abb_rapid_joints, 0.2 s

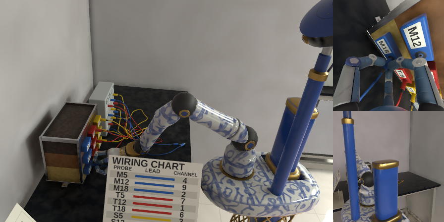R joints -6 52 -22 108 -11 -38 84, 702 -127 56, 85 -16 -51, 10 -89 44, 11, tips 0 -17 133, 6 4 126, -14 9 133. Torso joints 568. Base. Camera 595 962 990, -16 -85 -50, -99 15 7
MoveAbsJ [-6.4,52.5,-22.4,107.7,-10.6,-38.3,84.5], vmax, fine, tool0;
g_MoveTo 10.5;
Set_thumb [0.0,-16.5,132.9];
Set_index [6.1,3.8,126.3];
Set_middle [-13.6,8.5,133.4];
Set_torso [568.5];
Set_base [0.0,0.0,0.0];

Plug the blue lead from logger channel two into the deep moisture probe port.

MoveAbsJ [-7.2,54.9,-23.0,108.9,-6.7,-45.6,82.8], vmax, fine, tool0;
g_MoveTo 17.2;
Set_thumb [0.0,-19.9,132.9];
Set_index [9.2,5.3,127.4];
Set_middle [-16.9,10.2,133.3];
Set_base [-0.1,0.3,0.0];
